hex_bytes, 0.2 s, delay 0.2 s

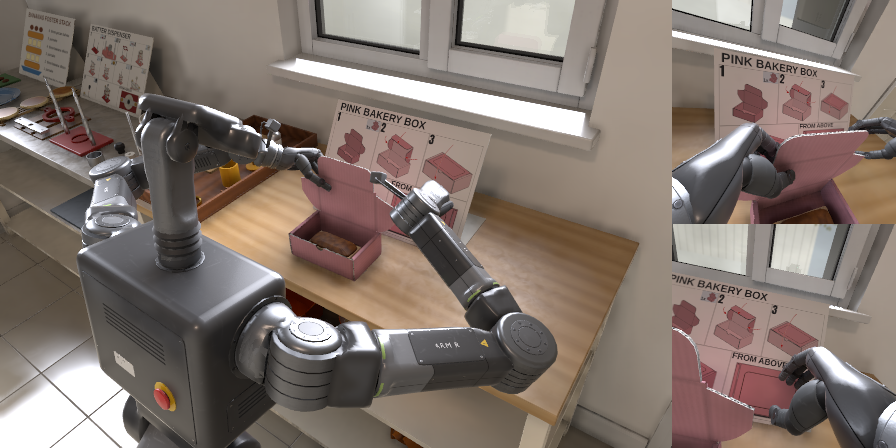R 142 691 969, -15 83 54, 69 -31 66, 38, tips 15 20 124, 21 73 125, 4 74 125, -12 74 122, -28 76 109. L -59 672 1065, 62 64 -45, -59 0 -81, 0, tips 16 -37 124, 21 -50 125, 4 -51 125, -13 -50 123, -28 -50 110. Base. Camera 826, -4 60 80, 100 6 0

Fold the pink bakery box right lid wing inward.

8008008008008008009AA8008008008008008008008008008008008008008008007F97F580D800800800FFF8008008008008008007FC7EC7FF800800800800800800800800800
